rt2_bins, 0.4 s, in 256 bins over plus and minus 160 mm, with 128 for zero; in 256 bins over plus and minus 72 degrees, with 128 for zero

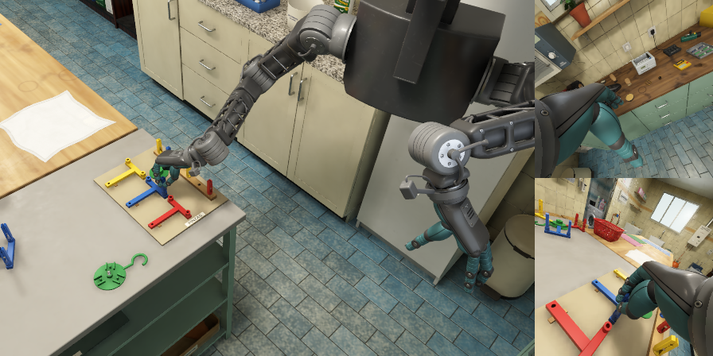R 369 -562 78, 18 -20 -96, 1 -98 21, 0, tips 15 39 123, 24 51 124, 8 57 126, -10 43 55. L 590 191 466, 5 -9 -99, -24 -97 7, 96, tips 15 12 123, 21 -106 124, 4 -106 125, -13 -107 122. Base. Camera 1172 71 1149, -65 -25 -72, -43 90 8

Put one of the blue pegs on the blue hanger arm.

0 131 128 134 128 123 129 197 129 113 129 130 141 129 130 142 128 128 126 132 128 128 128 128 128 128 0 128 128 128 128 128 128 128 128 128 128 128 128 128 128 128
